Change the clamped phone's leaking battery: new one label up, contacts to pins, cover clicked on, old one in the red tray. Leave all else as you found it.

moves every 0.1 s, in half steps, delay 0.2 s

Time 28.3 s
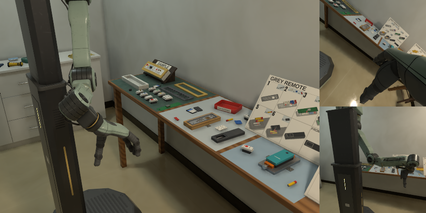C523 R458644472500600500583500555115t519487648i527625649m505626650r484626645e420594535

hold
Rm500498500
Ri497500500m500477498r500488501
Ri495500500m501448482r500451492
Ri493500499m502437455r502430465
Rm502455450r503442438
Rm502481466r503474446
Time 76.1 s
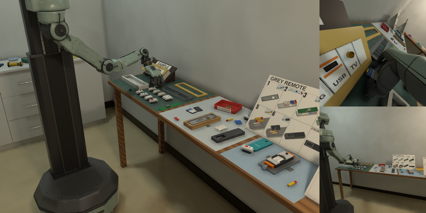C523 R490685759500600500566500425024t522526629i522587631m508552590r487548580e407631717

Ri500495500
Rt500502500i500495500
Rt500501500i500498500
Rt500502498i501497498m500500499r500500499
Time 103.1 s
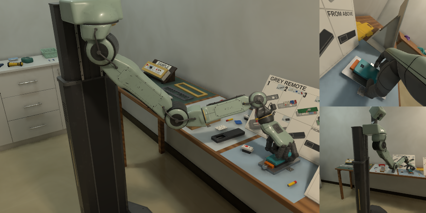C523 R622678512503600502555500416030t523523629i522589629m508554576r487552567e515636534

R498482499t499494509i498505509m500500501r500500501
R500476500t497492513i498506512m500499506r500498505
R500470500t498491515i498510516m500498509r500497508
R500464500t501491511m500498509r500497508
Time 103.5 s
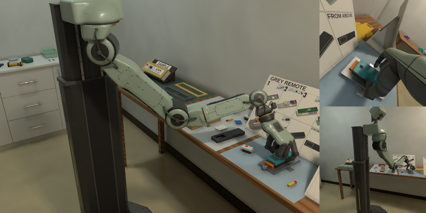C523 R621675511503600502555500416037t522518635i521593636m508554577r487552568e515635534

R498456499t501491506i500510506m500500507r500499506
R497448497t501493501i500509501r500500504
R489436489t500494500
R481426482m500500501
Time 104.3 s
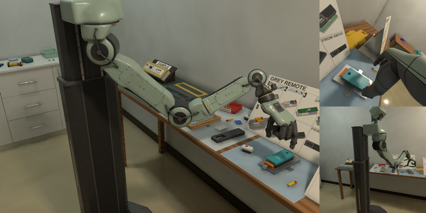C523 R617651507503600502555500416061t520501649i519610650m508552589r487549579e518633532

R489482489
R493492495
hold
hold
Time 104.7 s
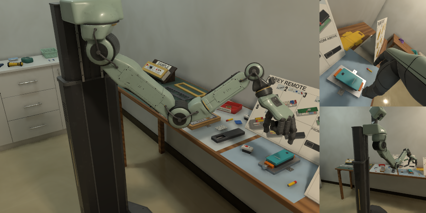C523 R613645504503600502555500416061t519501649i519610650m508552589r487549580e518632530

R501500498
hold
R500500500
hold
hold
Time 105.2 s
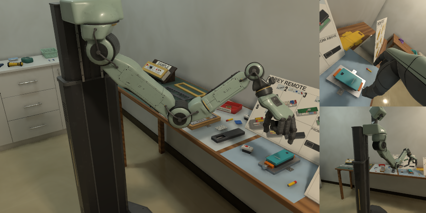C523 R613644503503600502555500416061t519501649i519610650m508552589r487549580e518632530

hold
hold
hold
hold
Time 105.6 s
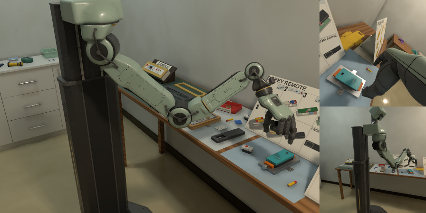C523 R613644504503600502555500416061t519501649i519610650m508552589r487549580e518632530

hold
hold
hold
hold
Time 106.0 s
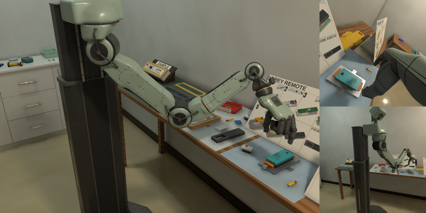C523 R613644504503600502555500416061t519501649i519610650m508552589r487549580e518632530

done
